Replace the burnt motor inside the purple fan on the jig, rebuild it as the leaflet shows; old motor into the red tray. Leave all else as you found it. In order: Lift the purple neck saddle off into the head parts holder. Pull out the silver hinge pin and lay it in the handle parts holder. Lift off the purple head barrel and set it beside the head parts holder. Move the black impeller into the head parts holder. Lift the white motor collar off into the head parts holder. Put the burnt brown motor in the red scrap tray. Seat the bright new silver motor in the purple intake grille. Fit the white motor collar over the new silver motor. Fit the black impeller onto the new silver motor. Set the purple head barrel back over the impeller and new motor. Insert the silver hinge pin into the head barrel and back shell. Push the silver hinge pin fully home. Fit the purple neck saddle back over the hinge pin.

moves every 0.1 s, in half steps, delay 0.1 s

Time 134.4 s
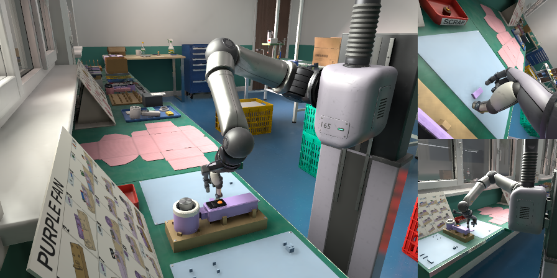C520 R506604419500600499459501591029t512511605i513569605m505537562r492534555e511516457

hold
hold
hold
hold
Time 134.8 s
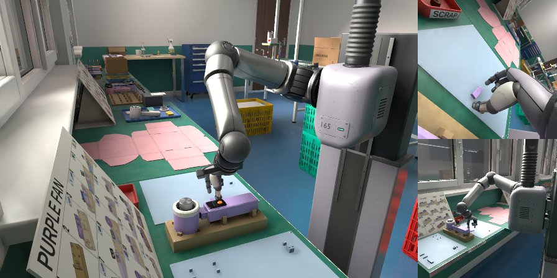C520 R506604420500600500463500593029t512511605i513569605m505537562r492534555e511516457

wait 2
R502500501500506500500t500505500i500495500
R500504500500514500500
R497506501500524500500t500505500i500495500
R497508501499526502500t500504500i500495500
R499516502500520500500t500504500i500495500
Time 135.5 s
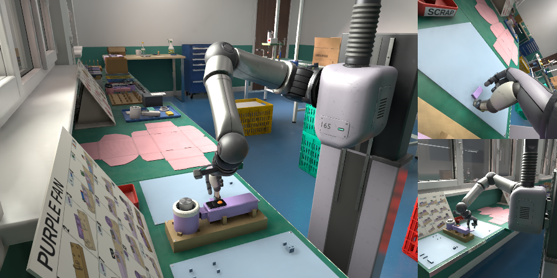C520 R506605420501600500472500596022t512515605i513563605m505537562r492534555e511518456

R500522500t500504500i500495500
R502520501t500504500i500495500
Rt500504500i500495500
Rt500504499i500496499
